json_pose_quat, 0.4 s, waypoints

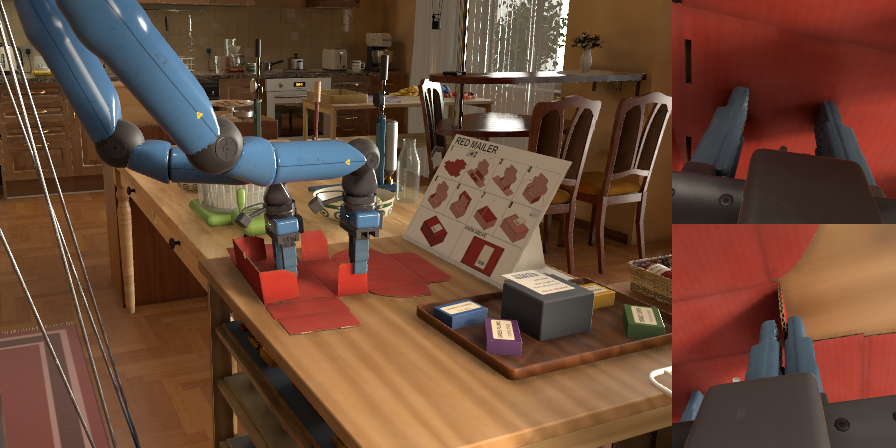R 606 -134 841, 0 0 -100, -14 -99 0, 8. L 525 40 796, 10 -1 -100, -12 -99 0, 54. Base. Camera -94 -1328 1310, 46 85 -27, 88 -47 1
{"right": {"position": [0.606, -0.134, 0.841], "rotation": [0.002, -0.997, 0.072, -0.001], "gripper": 0.008}, "left": {"position": [0.525, 0.040, 0.796], "rotation": [0.001, 0.997, -0.059, 0.048], "gripper": 0.054}, "base": [0.000, 0.000, 0.000]}

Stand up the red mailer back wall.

{"right": {"position": [0.609, -0.134, 0.840], "gripper": 0.004}, "left": {"position": [0.520, 0.038, 0.780], "rotation": [0.003, 0.997, -0.059, 0.044]}}
